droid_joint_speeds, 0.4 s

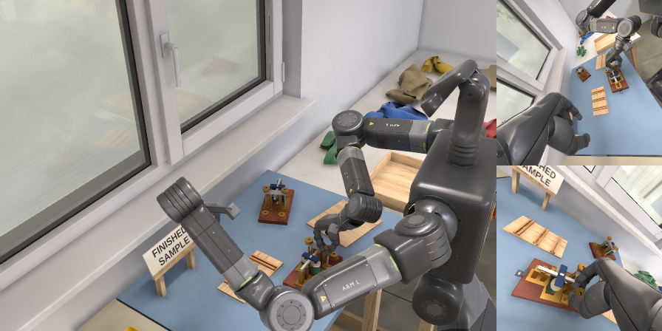R joints 84 4 -108 124 50 -107 140, 303 22 98, 1 1 -100, 95 -32 0, 10, tips 22 34 122, 22 54 124, 5 64 124, -10 41 58, -22 40 53. L joints 68 53 -21 78 97 -114 -49, 449 381 344, 0 -1 -100, -26 97 -1, 17, tips 15 -24 124, 15 -69 126, 7 -43 74, -10 -40 66, -21 -40 59. Torso joints 370. Base. Camera -118 1156 1167, 43 -72 -54, -87 -49 -4

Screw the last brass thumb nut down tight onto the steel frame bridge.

[0.11, 0.13, -0.12, 0.16, -0.24, 0.32, -0.40, 0.60, -0.012, -0.015, 0.003, 0.005, 0.054, 0.002, 0.004, 0.026, 0.003, 0.000, 0.000, 0.007, 0.002, -0.005, 0.011, 0.01, -0.01, -0.01, -0.03, -0.01, 0.00, -0.02, 0.82, 0.000, 0.000, 0.000, 0.000, 0.000, 0.000, 0.000, 0.000, 0.000, 0.000, 0.000, 0.000, 0.000, 0.000, 0.000, 0.000, 0.000, 0.000, 0.000]
